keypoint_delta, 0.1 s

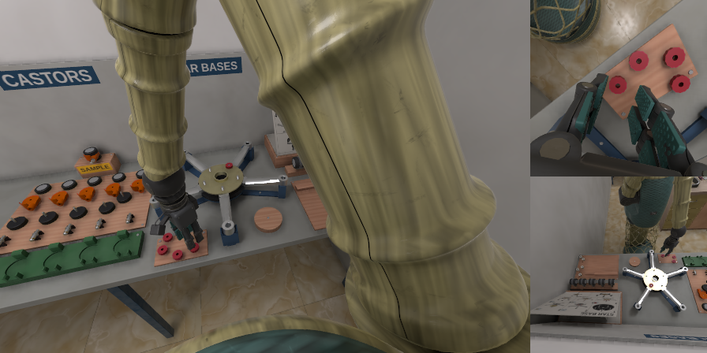R -223 550 357, 1 100 0, -77 0 63, 39. Base. Head -24 42. Camera 624, 0 66 75, 100 0 0

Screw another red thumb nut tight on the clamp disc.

R501521499500500500500501500 B500500500 E501500
